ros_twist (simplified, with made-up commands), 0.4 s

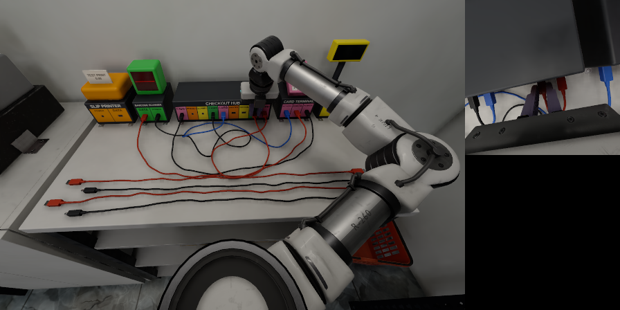R 783 -82 54, 30 1 -95, 4 -100 0, 16. Base. Head 0 49. Camera 248 0 428, 66 0 -75, 0 -100 0

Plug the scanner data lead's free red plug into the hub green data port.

twist: {linear: {x: -0.001, y: 0.000, z: 0.000}, angular: {x: 0.00, y: 0.02, z: 0.01}}
gripper: {position: 0.029}
cmd_vel: {linear: {x: 0.000, y: 0.000}, angular: {z: 0.000}}
head: {pan: 0.00, tilt: 0.00}
